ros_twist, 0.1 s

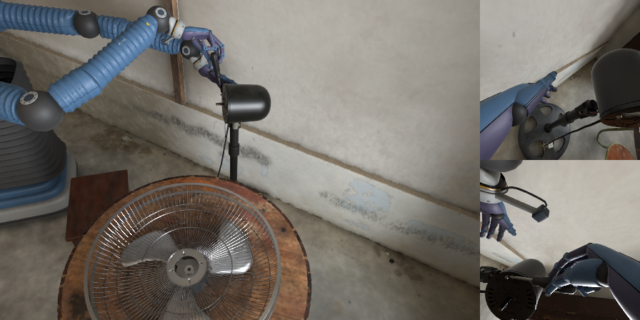R 1020 -408 962, 38 -60 -70, 92 33 22, 16, tips 14 25 144, 24 53 142, 6 60 142, -9 35 58. L 1046 -357 763, -11 -86 -49, -88 -15 45, 5, tips 62 -120 84, 26 -137 132, -5 -143 138, -21 -132 135. Camera 765 -1476 1616, 23 65 -73, 96 -29 5

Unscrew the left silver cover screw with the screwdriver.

right_twist: {linear: {x: 0.007, y: -0.001, z: -0.016}, angular: {x: 0.00, y: 0.00, z: 0.00}}
right_gripper: {position: 0.001}
right_thumb: {thumb_x: 0.000, thumb_y: 0.000, thumb_z: 0.000}
right_index: {index_x: 0.000, index_y: 0.000, index_z: 0.000}
right_middle: {middle_x: 0.000, middle_y: 0.000, middle_z: 0.000}
right_ring: {ring_x: 0.000, ring_y: 0.000, ring_z: 0.000}
left_twist: {linear: {x: 0.000, y: 0.000, z: 0.000}, angular: {x: 0.00, y: 0.00, z: 0.00}}
left_gripper: {position: 0.005}
left_thumb: {thumb_x: 0.000, thumb_y: 0.000, thumb_z: 0.000}
left_index: {index_x: 0.000, index_y: 0.000, index_z: 0.000}
left_middle: {middle_x: 0.000, middle_y: 0.000, middle_z: 0.000}
left_ring: {ring_x: 0.000, ring_y: 0.000, ring_z: 0.000}
